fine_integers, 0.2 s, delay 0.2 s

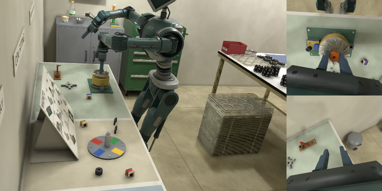R 479 -372 1085, 59 -15 -79, -24 -97 0, 33. L 389 -1 978, 0 0 -100, 17 99 0, 29. Base. Camera 665 1734 1649, -29 -86 -42, -96 25 14
47901,-37230,108503,28811,-3525,9748,3332,38907,-89,97755,-2663,-31279,-27,2873,0,0,0

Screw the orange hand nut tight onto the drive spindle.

47915,-37196,108493,28811,-3523,9747,3032,38943,-50,97753,-2022,-31353,-75,3973,2,-2,0
